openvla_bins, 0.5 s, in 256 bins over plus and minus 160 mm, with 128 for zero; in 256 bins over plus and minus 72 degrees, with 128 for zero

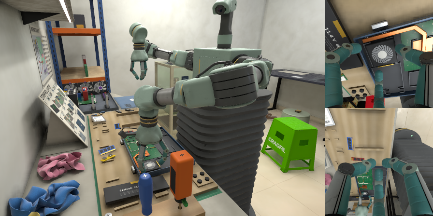R -124 -174 1067, 0 94 33, 99 3 -11, 14, tips 0 -15 147, 13 8 147, -13 7 146. L -48 196 691, -1 95 32, -61 -26 75, 71, tips 0 43 147, 39 -23 147, -37 -22 147. Base. Camera 467, 0 -94 -33

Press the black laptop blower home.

128 128 128 128 128 128 25 128 128 128 128 128 128 128 128 128 128 128 129 128 128 128 92 128 119 128 118 134 127 136 133 128 128 128 128
